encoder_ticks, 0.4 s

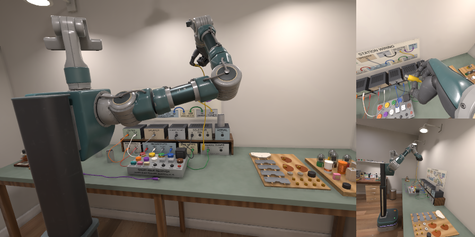R joints 129 76 -78 94 94 -95 71, 477 -362 602, 27 55 -79, 80 -58 -13, 2, tips 18 34 106, 20 58 108, 7 45 62, -10 43 56, -22 42 51. Torso joints 773. Base. Camera -467 -449 529, 96 20 -21, 19 -98 -6
3516,2915,1158,3121,3116,970,2859,2,18,34,106,20,58,108,7,45,62,-10,43,56,-22,42,51,773,0,0,2048

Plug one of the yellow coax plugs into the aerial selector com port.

3517,2913,1159,3122,3116,969,2862,0,19,45,100,21,47,101,7,45,62,-10,43,55,-21,42,50,773,2,-78,2048
